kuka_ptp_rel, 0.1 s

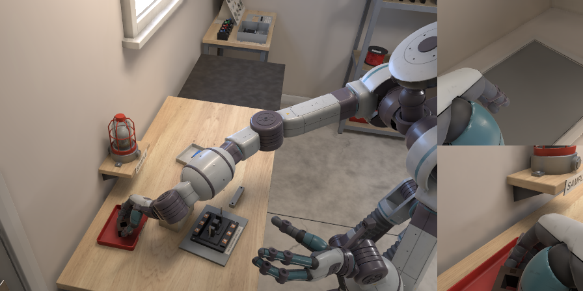R joints 103 -5 -93 35 -145 78 -37, 1045 20 913, 57 9 -82, 16 -99 0, 45, tips 22 25 153, 30 90 155, 6 90 154. L joints 39 17 27 130 32 -43 75, 679 424 1290, 83 -53 17, -48 -84 -27, 119, tips 21 13 152, 30 -130 154, 6 -130 154. Torso joints 464. Camera 907 928 1952, -15 -78 -61, -99 15 5

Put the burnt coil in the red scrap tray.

R: PTP_REL {A1 -0.02, A2 -0.33, A3 0.01, A4 -0.61, A5 0.04, A6 -0.05, A7 -0.06}
R: GRIP(29.7)
R: SET_thumb({thumb_x -0.1, thumb_y 1.0, thumb_z 0.0})
L: PTP_REL {A1 0.00, A2 0.02, A3 0.01, A4 -0.08, A5 0.04, A6 0.05, A7 -0.02}
